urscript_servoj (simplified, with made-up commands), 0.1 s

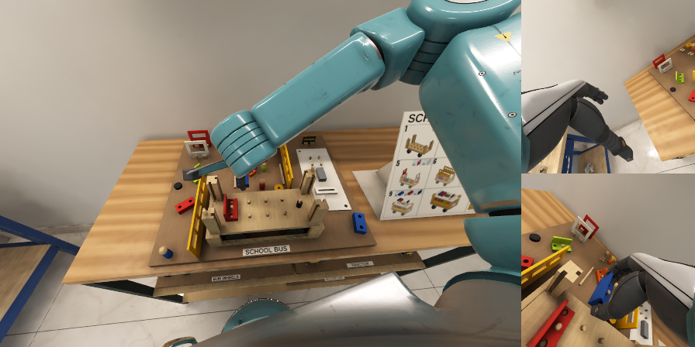R joints 121 18 -111 125 65 -85 120, 439 -57 138, 3 -1 -100, 98 -18 3, 51, tips 15 11 125, 24 77 125, 6 77 125. L joints 150 76 -94 113 97 -98 37, 403 367 392, 0 0 -100, -100 0 0, 96, tips 15 12 123, 21 -106 124, 4 -106 125. Torso joints 283. Base. Head -16 50. Camera 151 -22 483, 62 -18 -77, -28 -96 0
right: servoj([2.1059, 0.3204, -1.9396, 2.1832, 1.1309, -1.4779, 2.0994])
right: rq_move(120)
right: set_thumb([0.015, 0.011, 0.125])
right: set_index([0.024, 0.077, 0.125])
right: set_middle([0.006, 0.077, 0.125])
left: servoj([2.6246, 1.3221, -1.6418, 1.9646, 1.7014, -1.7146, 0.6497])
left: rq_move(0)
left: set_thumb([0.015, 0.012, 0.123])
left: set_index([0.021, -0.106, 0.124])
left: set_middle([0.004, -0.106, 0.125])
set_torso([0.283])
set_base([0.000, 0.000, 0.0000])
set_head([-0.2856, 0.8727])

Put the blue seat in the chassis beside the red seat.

right: servoj([2.1013, 0.2830, -1.9196, 2.3150, 1.1521, -1.5539, 2.2465])
right: rq_move(160)
right: set_thumb([0.016, 0.028, 0.123])
right: set_index([0.023, 0.068, 0.124])
right: set_middle([0.006, 0.069, 0.123])
left: servoj([2.6244, 1.3225, -1.6417, 1.9655, 1.7011, -1.7146, 0.6503])
set_head([-0.2832, 0.8717])
